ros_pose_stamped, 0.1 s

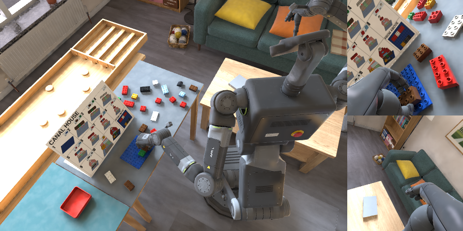R 451 -185 421, 0 1 -100, 100 0 0, 96, tips 15 -12 123, 21 106 124, 4 106 125, -13 107 122, -28 104 102. L 39 586 27, -14 11 -98, -56 -83 -1, 25, tips 15 -27 124, 24 -67 125, 6 -67 124, -10 -43 56, -22 -42 51. Base. Camera -508 416 1207, 53 1 -85, -5 -100 -4
right_pose: {position: {x: 0.4512, y: -0.1852, z: 0.4213}, orientation: {x: -0.707, y: -0.707, z: -0.003, w: 0.001}}
right_gripper: {position: 0.0960}
right_thumb: {thumb_x: 0.0149, thumb_y: -0.0120, thumb_z: 0.1231}
right_index: {index_x: 0.0211, index_y: 0.1056, index_z: 0.1242}
right_middle: {middle_x: 0.0039, middle_y: 0.1063, middle_z: 0.1253}
right_ring: {ring_x: -0.0125, ring_y: 0.1067, ring_z: 0.1216}
right_little: {little_x: -0.0281, little_y: 0.1044, little_z: 0.1022}
left_pose: {position: {x: 0.0394, y: 0.5860, z: 0.0267}, orientation: {x: -0.952, y: 0.293, z: 0.084, w: 0.034}}
left_gripper: {position: 0.0254}
left_thumb: {thumb_x: 0.0147, thumb_y: -0.0265, thumb_z: 0.1237}
left_index: {index_x: 0.0238, index_y: -0.0668, index_z: 0.1247}
left_middle: {middle_x: 0.0063, middle_y: -0.0670, middle_z: 0.1242}
left_ring: {ring_x: -0.0100, ring_y: -0.0426, ring_z: 0.0559}
left_little: {little_x: -0.0218, little_y: -0.0419, little_z: 0.0507}
base: {forward: 0.0000, left: 0.0000, turn_left: 0.000}

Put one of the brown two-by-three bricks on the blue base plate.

right_pose: {position: {x: 0.4514, y: -0.1846, z: 0.4214}, orientation: {x: -0.707, y: -0.707, z: -0.001, w: 0.000}}
left_pose: {position: {x: 0.0380, y: 0.5843, z: 0.0162}, orientation: {x: -0.952, y: 0.293, z: 0.084, w: 0.028}}
left_gripper: {position: 0.0106}
left_thumb: {thumb_x: 0.0197, thumb_y: -0.0635, thumb_z: 0.1077}
left_index: {index_x: 0.0218, index_y: -0.0488, index_z: 0.1187}
left_middle: {middle_x: 0.0053, middle_y: -0.0500, middle_z: 0.1172}
left_ring: {ring_x: -0.0100, ring_y: -0.0435, ring_z: 0.0559}
left_little: {little_x: -0.0212, little_y: -0.0412, little_z: 0.0513}
